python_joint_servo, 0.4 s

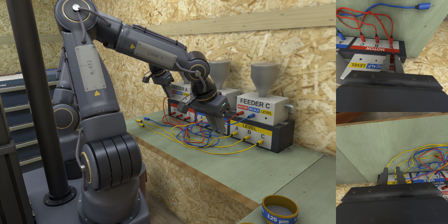R joints 94 -45 77 121 44 45 -40, 420 -197 898, 42 0 -91, -2 100 0, 22. L joints -16 24 -20 88 -15 44 4, 577 257 905, 42 0 -91, -1 100 0, 11. Torso joints 369. Base. Camera -126 -678 1180, 56 77 -30, 80 -60 -5
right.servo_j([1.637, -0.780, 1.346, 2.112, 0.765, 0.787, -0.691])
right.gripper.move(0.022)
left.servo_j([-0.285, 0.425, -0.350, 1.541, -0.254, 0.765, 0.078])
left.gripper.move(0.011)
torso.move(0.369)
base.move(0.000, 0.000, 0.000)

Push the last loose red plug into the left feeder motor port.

right.servo_j([1.638, -0.780, 1.349, 2.112, 0.766, 0.786, -0.691])
left.servo_j([-0.288, 0.419, -0.352, 1.549, -0.259, 0.752, 0.081])
left.gripper.move(0.022)
base.move(0.000, 0.000, -0.001)
